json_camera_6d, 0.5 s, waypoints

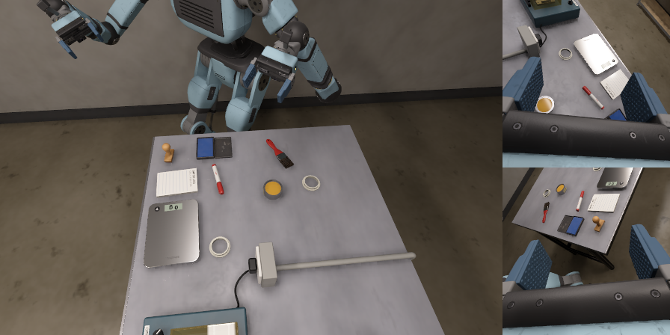R -557 -412 885, 63 77 -11, -77 62 -14, 94. L 33 -211 701, -50 85 -14, -85 -46 25, 94. Camera 837, 1 -60 -80
{"right": {"position": [-0.557, -0.412, 0.885], "rotation": [0.044, -0.173, -0.984, -0.773, 0.618, -0.143], "gripper": 0.094}, "left": {"position": [0.033, -0.211, 0.701], "rotation": [-0.145, -0.245, -0.959, -0.854, -0.458, 0.246], "gripper": 0.094}}

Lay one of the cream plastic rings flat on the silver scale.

{"right": {"position": [-0.557, -0.412, 0.884], "rotation": [0.044, -0.173, -0.984, -0.774, 0.617, -0.143], "gripper": 0.094}, "left": {"position": [0.157, -0.115, 0.823], "rotation": [-0.050, 0.206, -0.977, -0.996, -0.084, 0.034], "gripper": 0.094}}
